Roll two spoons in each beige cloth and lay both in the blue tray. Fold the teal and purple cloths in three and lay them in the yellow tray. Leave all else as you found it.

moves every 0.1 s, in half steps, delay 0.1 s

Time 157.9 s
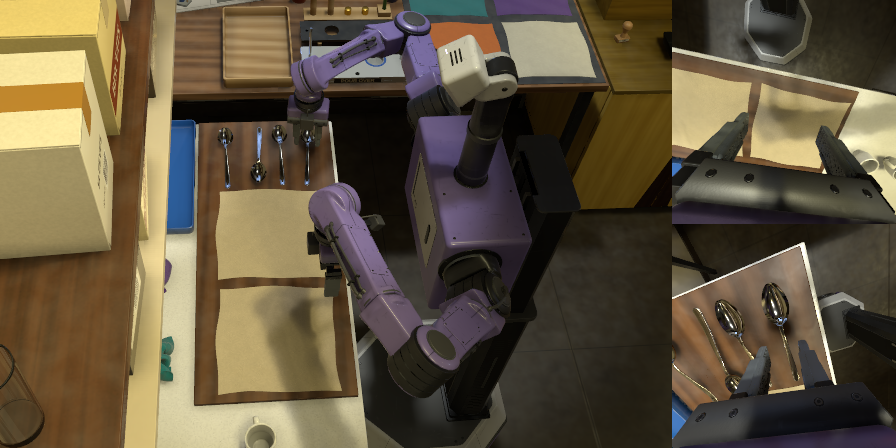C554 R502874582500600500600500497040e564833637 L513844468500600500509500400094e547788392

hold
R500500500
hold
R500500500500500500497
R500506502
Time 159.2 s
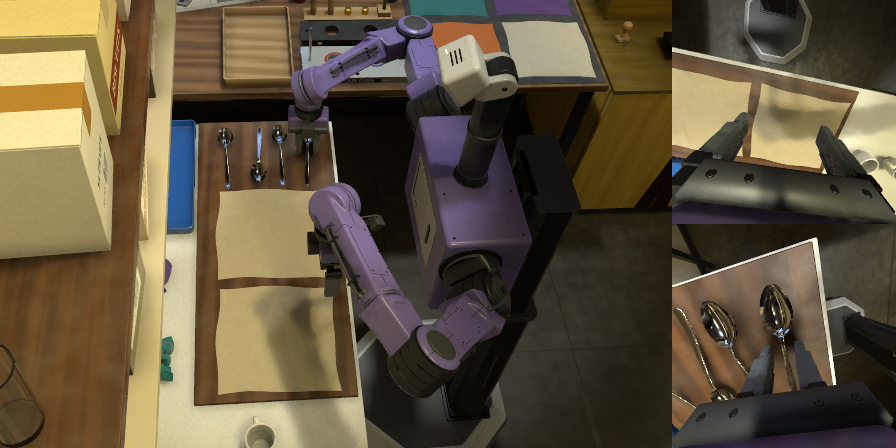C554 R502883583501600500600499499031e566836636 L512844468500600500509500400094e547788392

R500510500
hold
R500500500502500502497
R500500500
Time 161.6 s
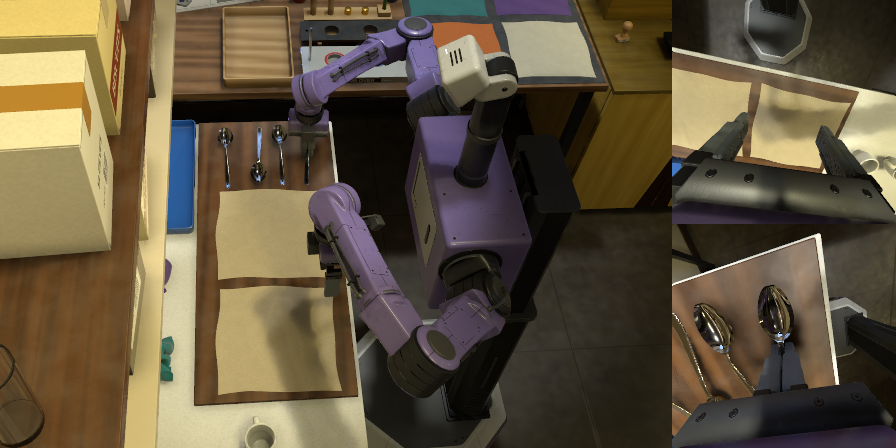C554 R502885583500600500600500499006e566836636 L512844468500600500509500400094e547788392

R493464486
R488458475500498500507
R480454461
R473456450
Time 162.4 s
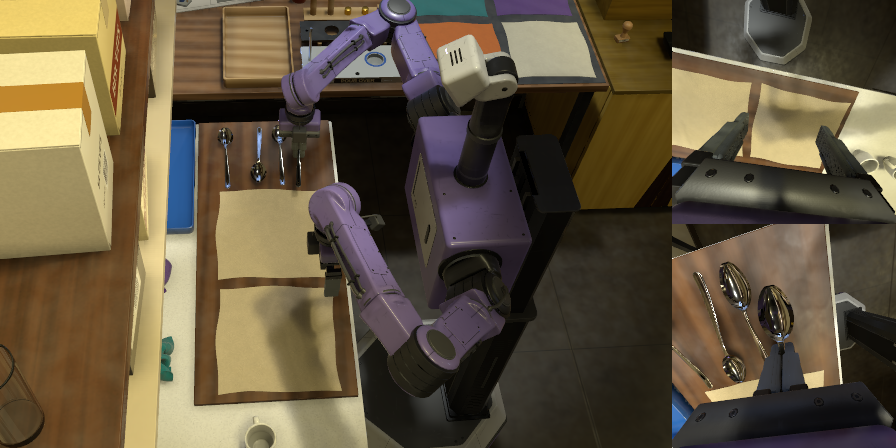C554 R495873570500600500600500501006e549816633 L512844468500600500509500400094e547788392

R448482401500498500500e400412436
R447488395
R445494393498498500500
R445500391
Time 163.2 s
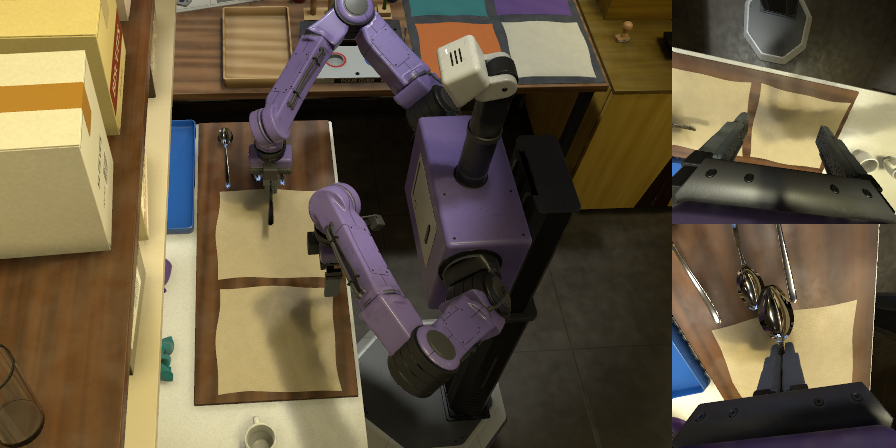C554 R479872538500600501600500503006e521797608 L513844468500600500509500400094e547788392

R457532419
R463536428
R470542442498498500500
R477546455
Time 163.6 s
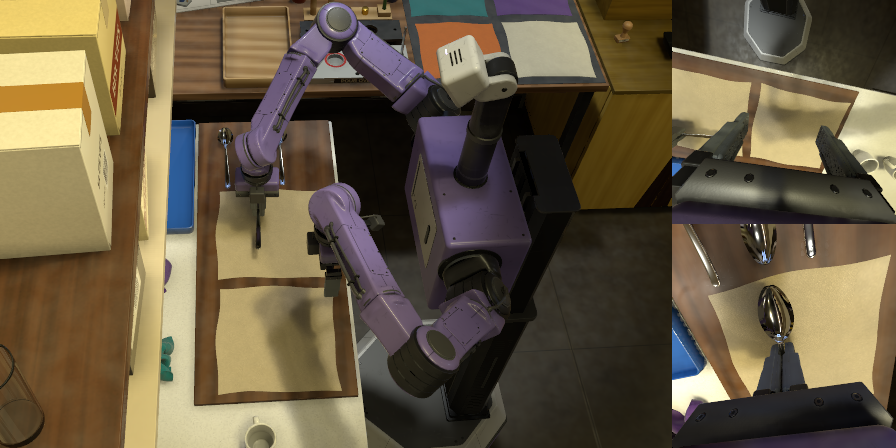C554 R473877527500600500600500504006e512798596 L512844468500600500509500400094e547788392

R484544471
R489540483500498502500
R494528492
hold
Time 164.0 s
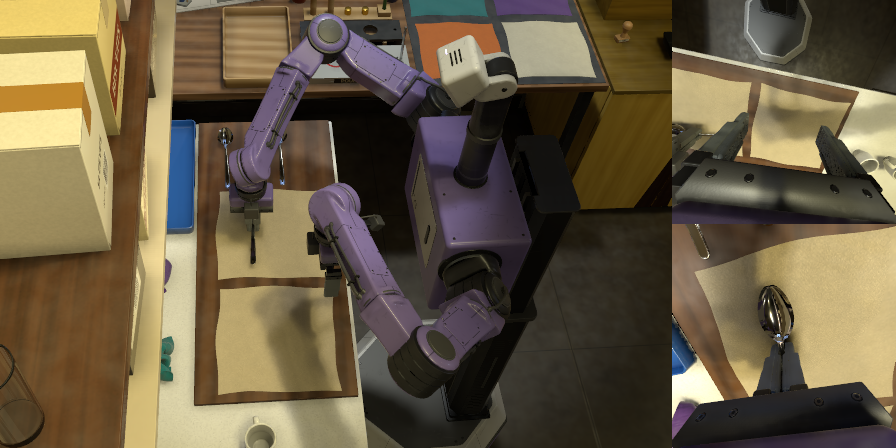C554 R471884523500600500600500505006e509801592 L512844468500600500509500400094e547788392

hold
hold
hold
R500500500500500500522
hold
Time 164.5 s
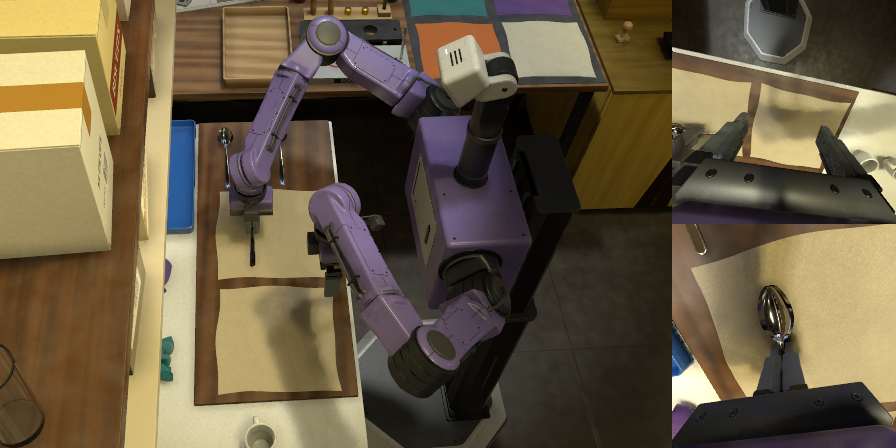C554 R471884523500600500600500505018e509801592 L512844468500600500509500400094e547788392

hold
hold
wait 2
R502488502e502502508
R502474506
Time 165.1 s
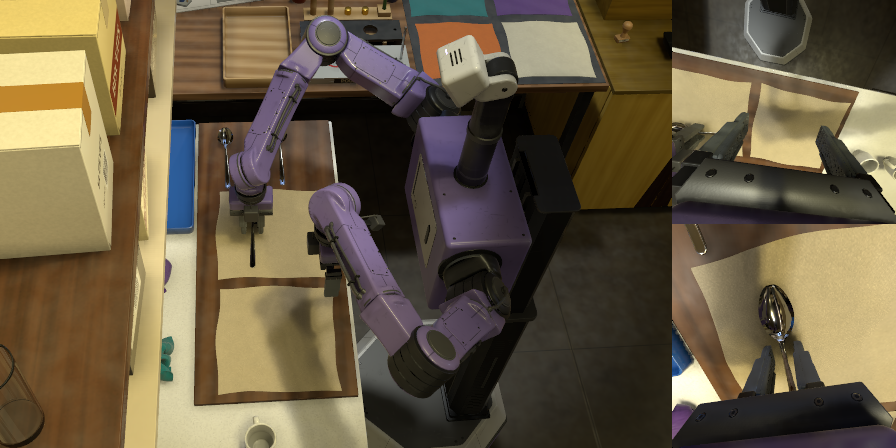C554 R471884523500600500600500505028e509801592 L512844468500600500509500400094e547788392

R503460514
R505450524
R510448539
R514446557500498500500
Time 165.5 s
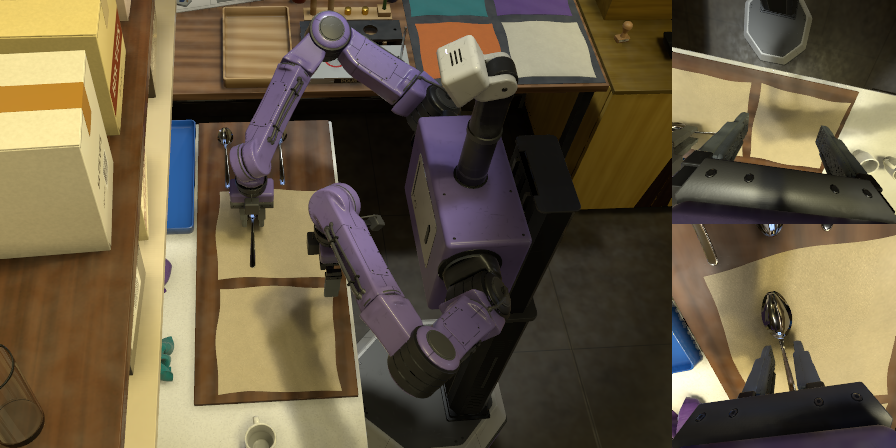C554 R471878526500600500600500505028e512799595 L512844468500600500509500400094e547788392

R519452575
R522458589e553500577
R524468601e561510584
R527478609e568520588
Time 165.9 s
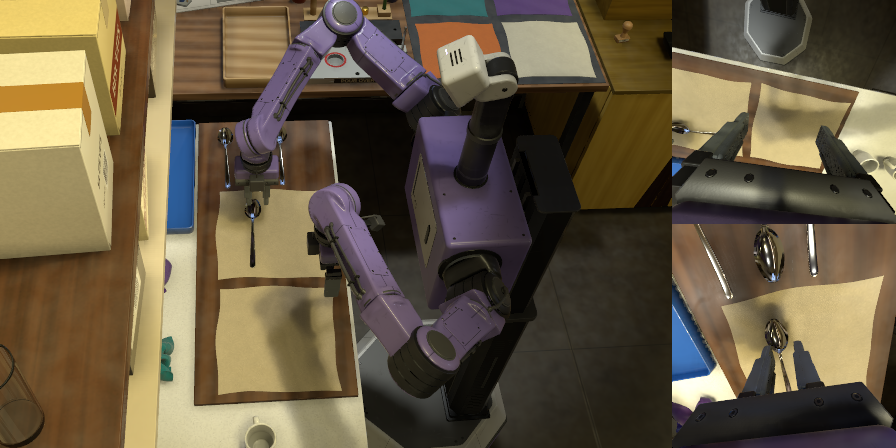C554 R474871538499600500600501506028e519798607 L512844468500600500509500400094e547788392

R529488616e574528588
R529494618e578538587
R532504620
R529512618
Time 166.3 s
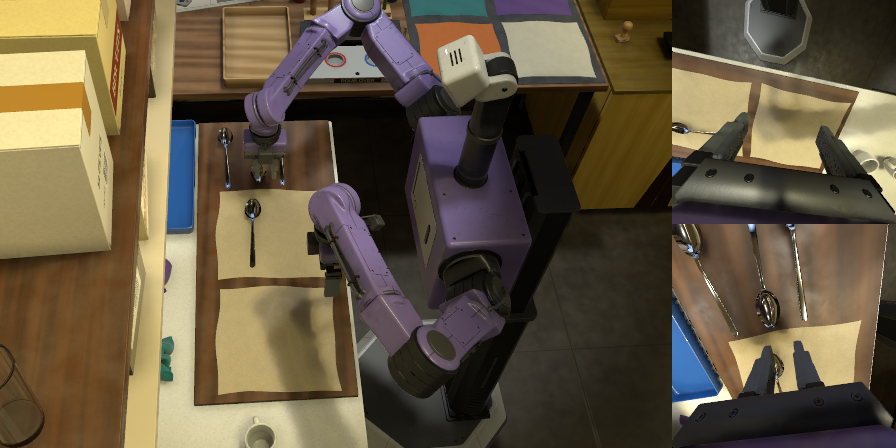C554 R478869556499600499600501506028e531803621 L512844468500600500509500400094e547788392

R529524612
R527532605
R524542595502498498500
R521548583
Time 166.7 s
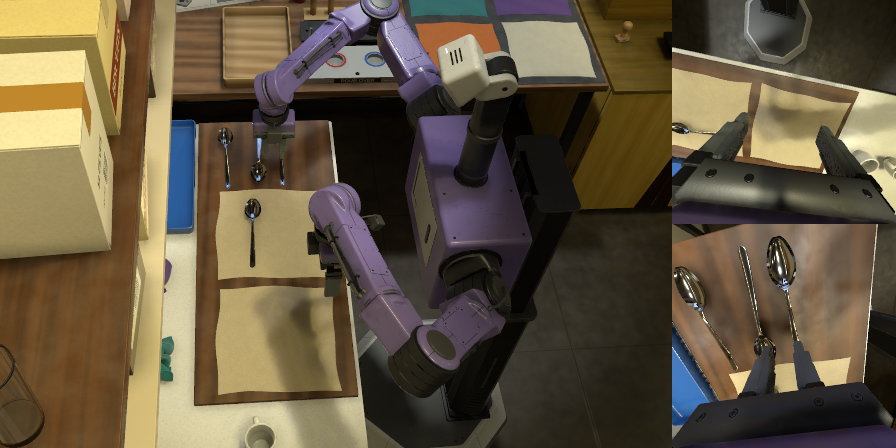C554 R483873572500600499600500506028e543812630 L513844468500600500509500400094e547788392

R516554567
R513556549
R508552532
R505546518
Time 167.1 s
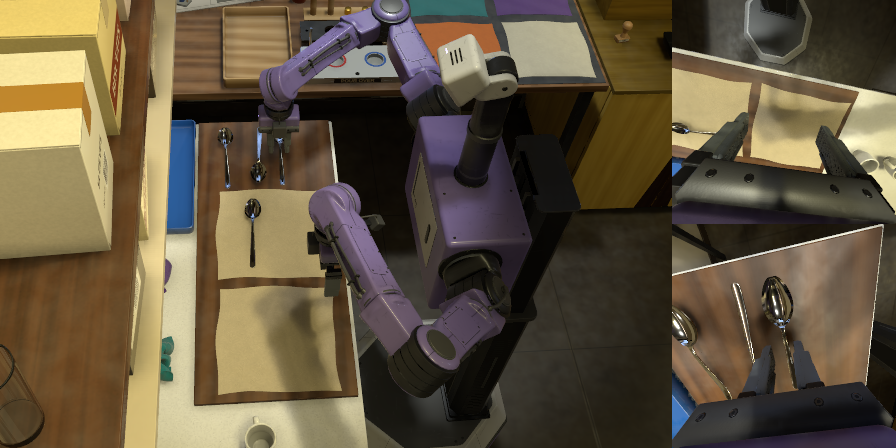C554 R485881581500600500600500507028e550819634 L513844468500600500509500400094e547788392

R502530508
hold
R500506502
R500502502500500500497
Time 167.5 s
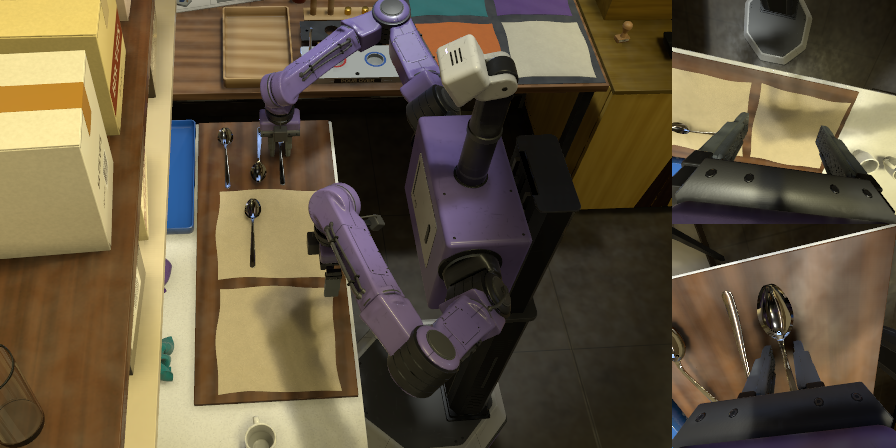C554 R485885582500600500600500507028e550820634 L512844468500600500509500400094e547788392

hold
R500500500500500500497
hold
R500500498500500500497
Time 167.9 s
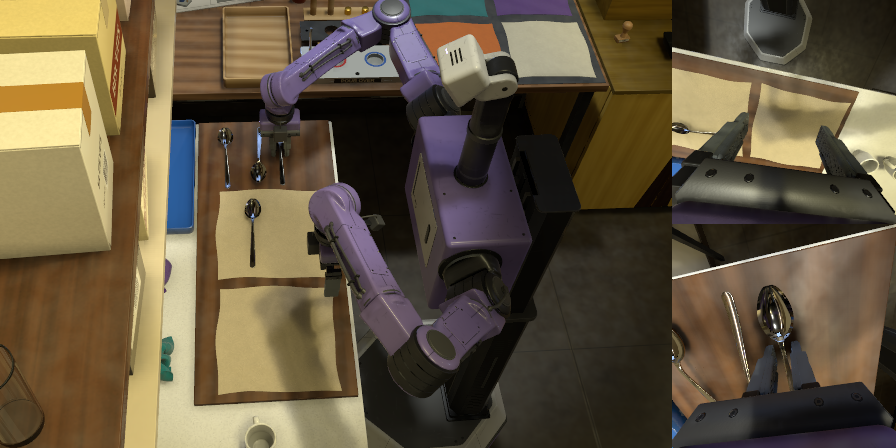C554 R485885582500600500600500507022e550820634 L512844468500600500509500400094e547788392

hold
R500500500500500500497
hold
R500500500500500500497
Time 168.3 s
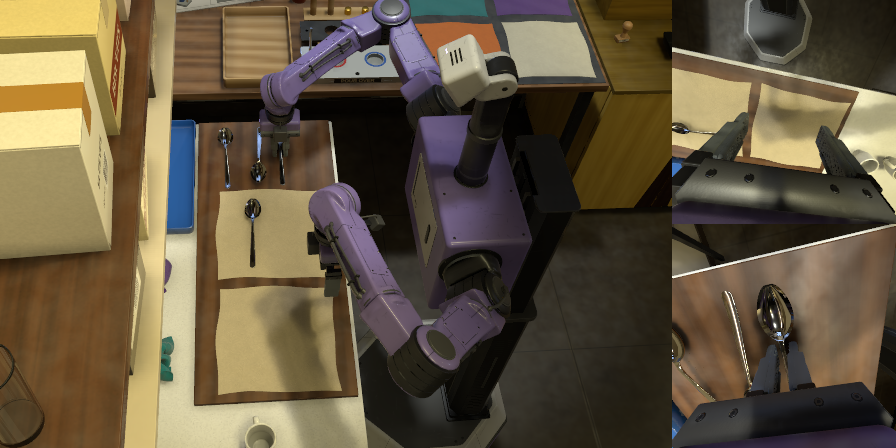C554 R485885582500600500600500507016e550820634 L512844468500600500509500400094e547788392

hold
R500498500500500500497
hold
R500500500500500500497
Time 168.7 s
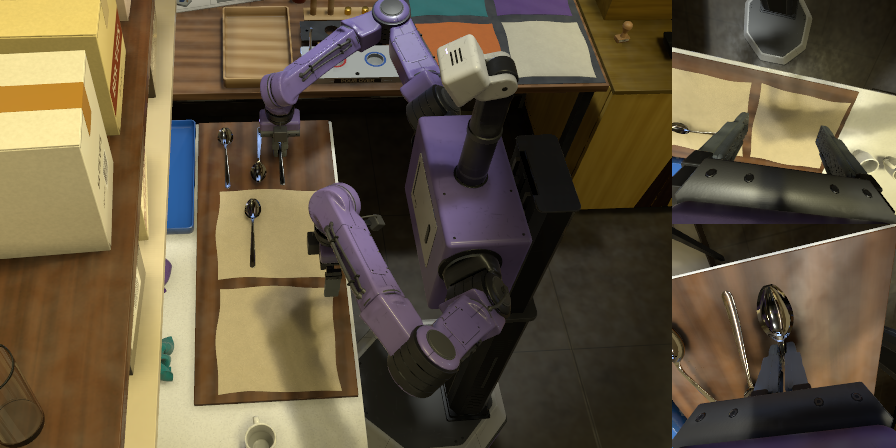C554 R485885582500600500600500507010e550820634 L512844468500600500509500400094e547788392

R500500500
hold
hold
R500490498500500500497
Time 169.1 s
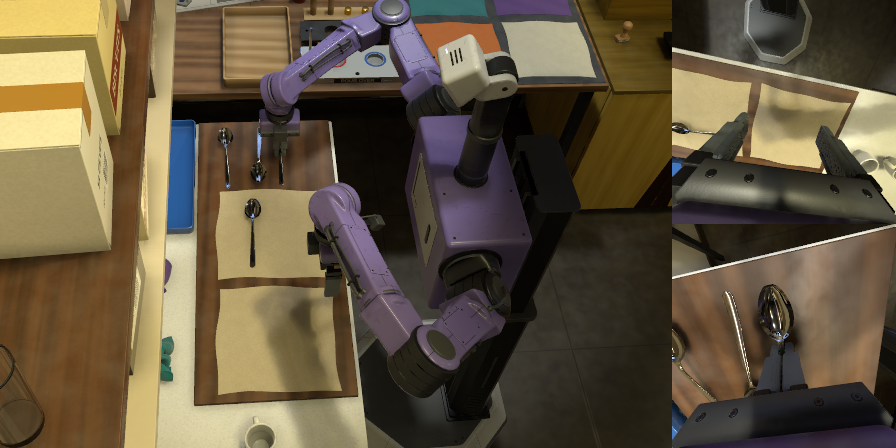C554 R485885582500600500600500507006e550820634 L513844468500600500509500400094e547788392

R500480496
R497466488
R497456478500500500507
R492450462
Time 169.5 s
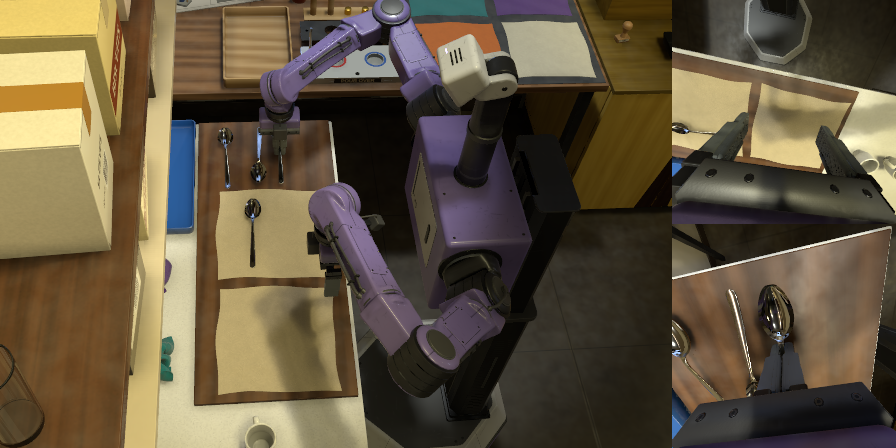C554 R485881581500600500600500507006e550819634 L512844468500600500509500400094e547788392

R487446447
R482450429e444452469
R479456413e435444460
R478464399
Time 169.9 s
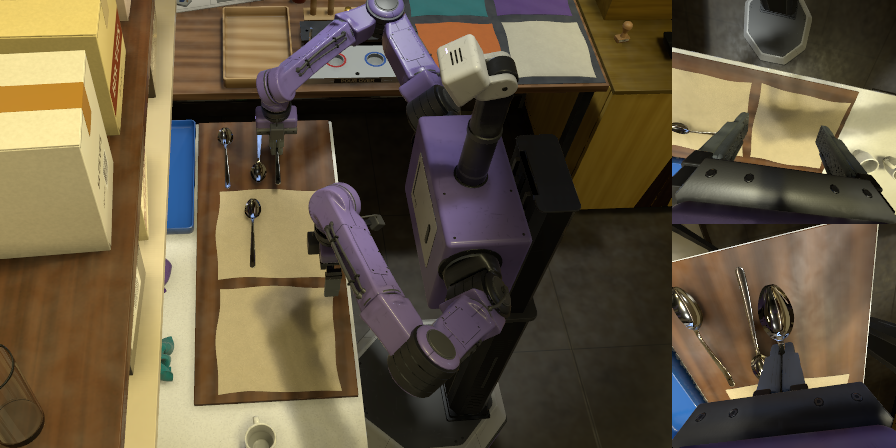C554 R482873572501600500600499507006e542812630 L513844468500600500509500400094e547788392

R475472389
R475480383
R473488381498502502500
R472496379e421458415
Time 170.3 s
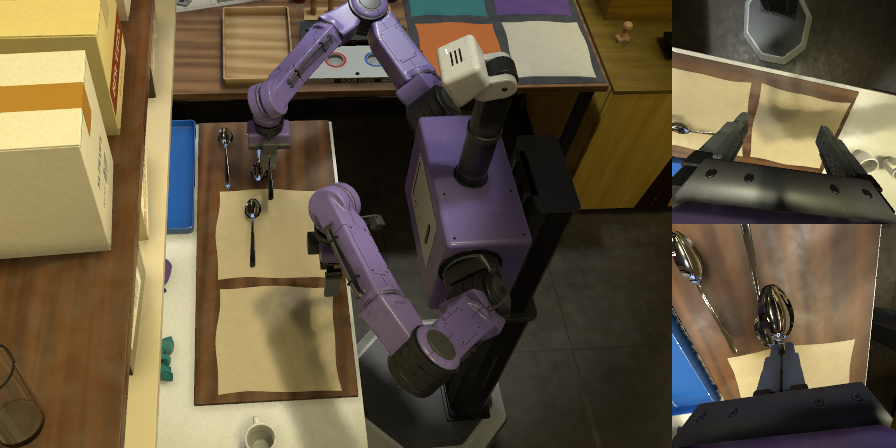C554 R478870555501600501600499506006e530802619 L512844468500600500509500400094e547788392

R472504379e424468413
R473512385e428480410
R473520391e434488412
R476528403e441498418
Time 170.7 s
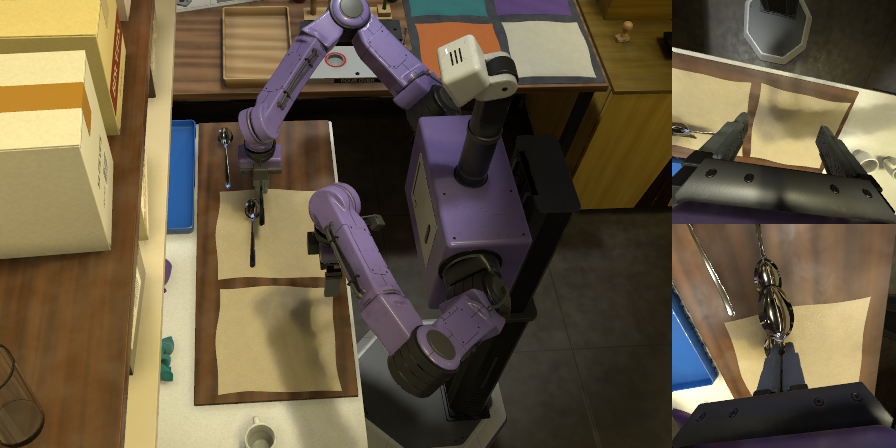C554 R474871537500600500600500506006e519797605 L512844468500600500509500400094e547788392

R479536413e449504425
R484542431500502500500e456516439
R487546449e467516452
R492542466e476518469
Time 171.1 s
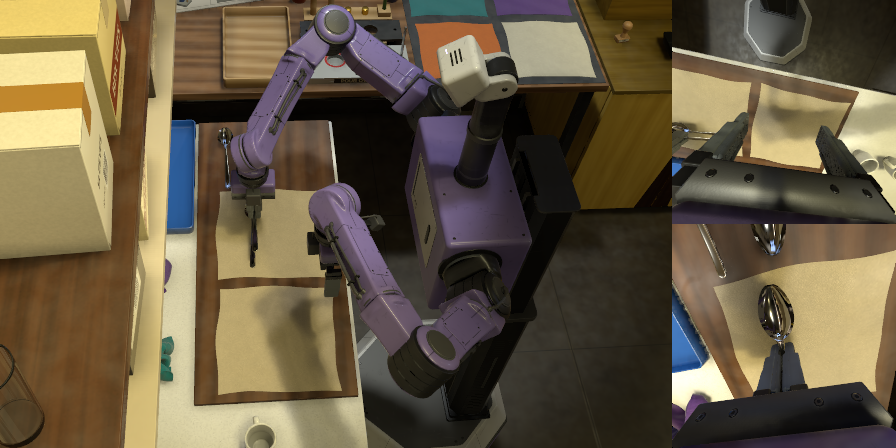C554 R471877525501600500600499505006e511799595 L512844468500600500509500400094e547788392

R495538482
R498526492
hold
hold
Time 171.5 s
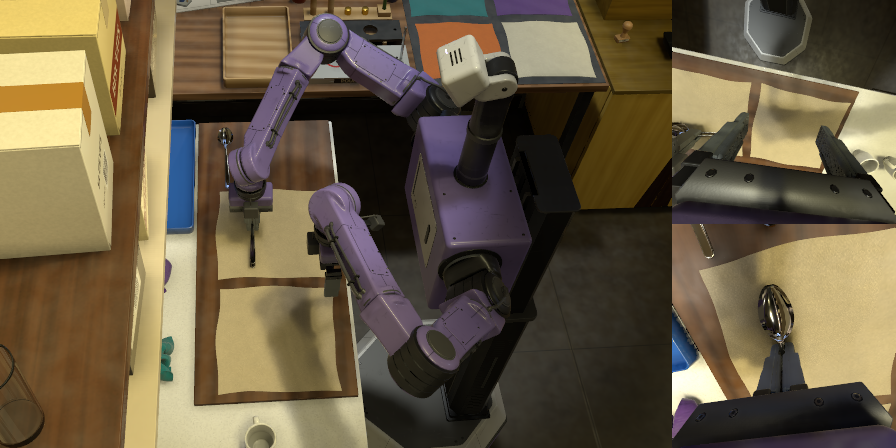C554 R471882523500600500600500505006e509800592 L512844468500600500509500400094e547788392

hold
hold
R500502500500500500510
hold
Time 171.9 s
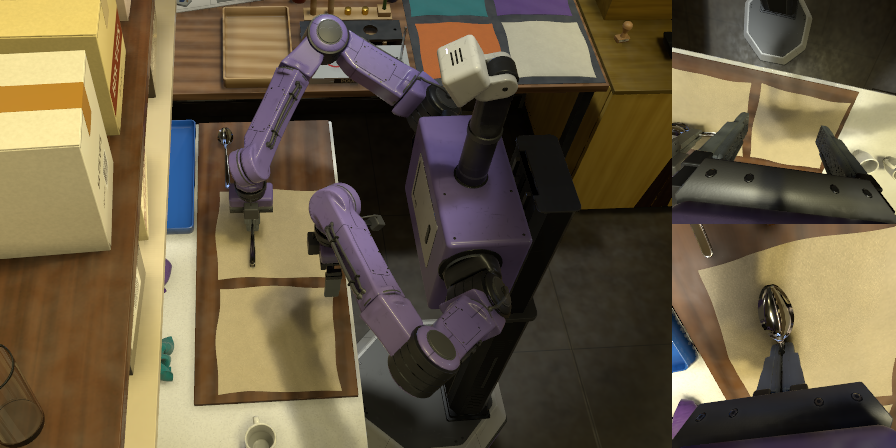C554 R471882523500600500600500505011e509800592 L513844468500600500509500400094e547788392

hold
hold
R500498500500500500508
hold
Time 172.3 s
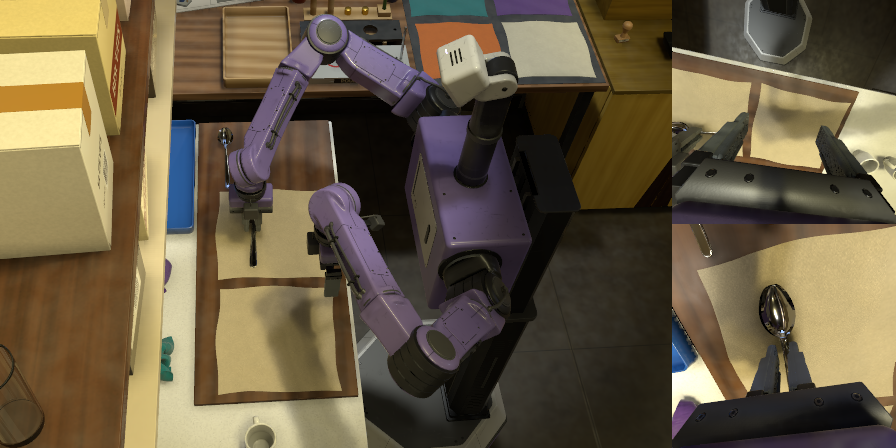C554 R471882522500600500600500505024e509801592 L512844468500600500509500400094e547788392

hold
R500500500
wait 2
R500498500 L490502505500486500494
R500494502 L481506509500472500488
R498488502 L467512514500460500500
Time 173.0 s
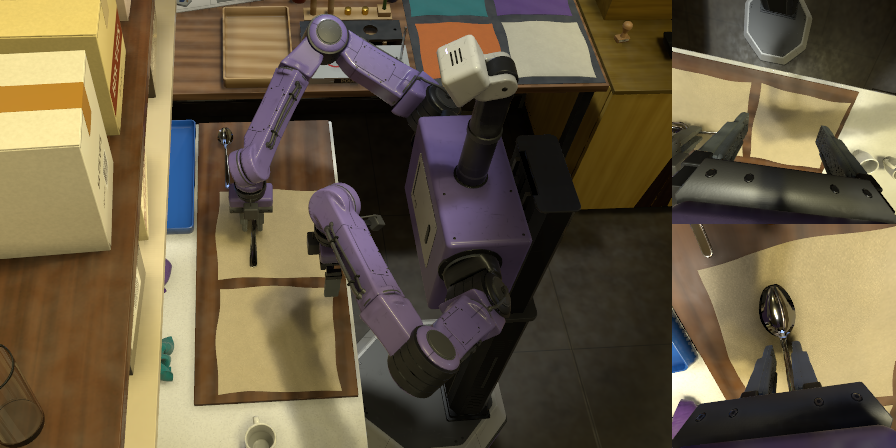C554 R471882522500600500600500505024e509800592 L512844469500600500512500401082e546788392

R496484506 L457516519500454500495
R493480508 L447518523500452500500
R489478515 L439520526500452500494
R483478519 L432524530500452500500
